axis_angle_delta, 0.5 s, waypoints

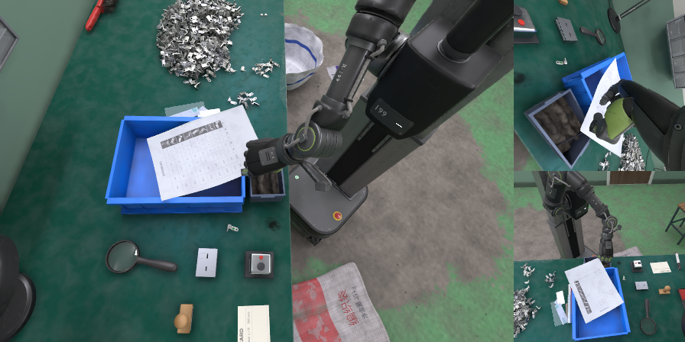R 432 -141 912, -30 -22 -93, 84 -51 -15, 11, tips 18 32 98, 20 69 98, 6 50 70, -12 46 64, -26 44 58. Camera 661 17 1501, -33 -24 -91, -72 69 8

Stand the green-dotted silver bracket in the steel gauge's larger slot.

position: 13.4 2.6 -1.9; rotation: 0.39 -0.29 0.88 33.6; gripper: 1.1; thumb: 0.0 0.0 0.0; index: -0.1 0.0 0.0; middle: 0.0 0.0 0.0; ring: 0.0 0.0 0.0; little: 0.0 0.1 -0.1
